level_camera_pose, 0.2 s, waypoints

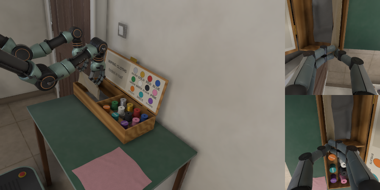R -204 531 1017, -4 99 15, 75 -7 66, 0, tips 0 -13 144, 12 -3 144, -12 -1 145. L -340 531 1169, 15 99 -6, -75 7 -66, 0, tips 0 11 146, 12 -1 141, -12 -2 141. Base. Camera 736, 6 50 86, 99 -13 0
R449633504496599515575493566000t500500500i500500500m500500500 L415633542515599494425507434000t500500500i500500500m500500500 B500500500

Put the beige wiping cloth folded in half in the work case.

R449639504495599512575495566000t500511495i500493496m500492495 L416639543512599494425505434000t500494498i500505498m500505497
